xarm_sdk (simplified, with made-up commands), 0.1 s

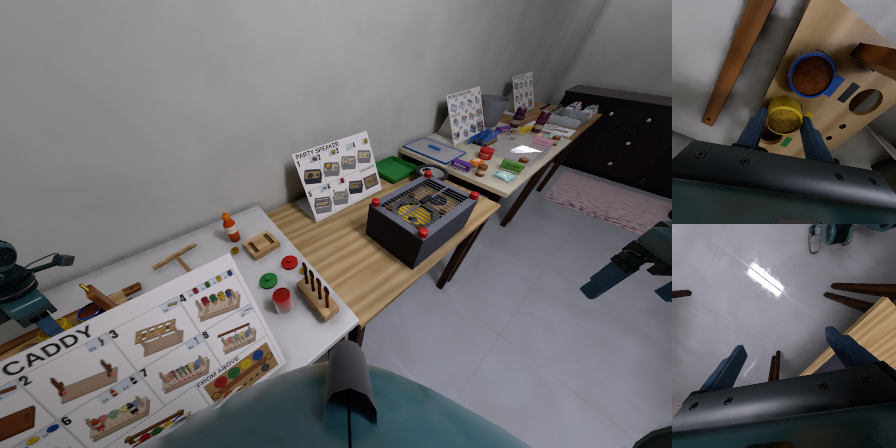R 325 -462 283, 0 0 -100, 0 100 0, 110. L 303 655 90, -16 7 -98, -42 -91 1, 47. Base. Camera 113 4 606, 74 3 -67, 4 -100 0
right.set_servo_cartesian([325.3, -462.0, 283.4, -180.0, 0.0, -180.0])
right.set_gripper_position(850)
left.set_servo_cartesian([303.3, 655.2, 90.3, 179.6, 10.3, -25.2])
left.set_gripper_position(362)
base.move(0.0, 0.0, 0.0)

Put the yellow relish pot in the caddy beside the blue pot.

right.set_servo_cartesian([325.0, -462.2, 283.3, -180.0, 0.0, -180.0])
left.set_servo_cartesian([303.3, 655.2, 83.8, 179.7, 10.2, -25.2])
left.set_gripper_position(285)
base.move(-0.1, 0.1, 0.0)
